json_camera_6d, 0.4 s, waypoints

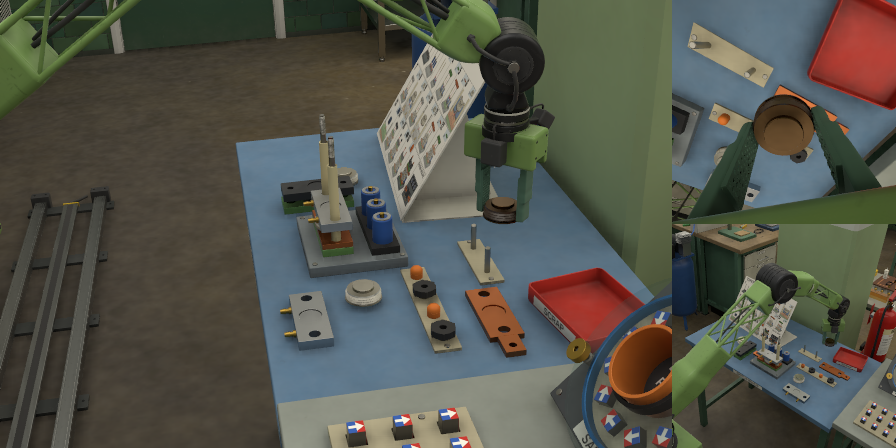R 248 -18 1408, 4 88 47, 80 25 -55, 55. Base. Camera 793, -5 -89 -46
{"arm": {"position": [0.248, -0.018, 1.408], "rotation": [0.603, -0.395, 0.693, 0.797, 0.252, -0.550], "gripper": 0.055}, "base": [0.000, 0.000, 0.000]}

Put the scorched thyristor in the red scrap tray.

{"arm": {"position": [0.360, 0.079, 1.378], "rotation": [0.662, -0.377, 0.648, 0.748, 0.273, -0.606], "gripper": 0.045}, "base": [0.000, 0.000, 0.000]}
